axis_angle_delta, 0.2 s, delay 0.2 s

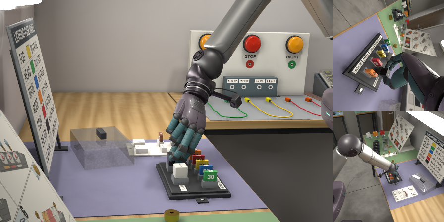R 525 340 900, 48 15 -87, -30 95 0, 26, tips 14 26 124, 24 66 125, 6 66 125, -10 42 56, -22 42 51. Camera 407 1306 1231, 14 -96 -23, -99 -15 3

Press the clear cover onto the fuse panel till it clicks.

position: 0.0 0.0 1.4; rotation: -0.98 -0.21 -0.07 0.1; gripper: 3.6; thumb: 0.1 -0.4 0.0; index: 0.0 0.7 0.0; middle: 0.0 0.6 0.0; ring: 0.0 -0.2 0.6; little: 0.1 -0.3 0.4
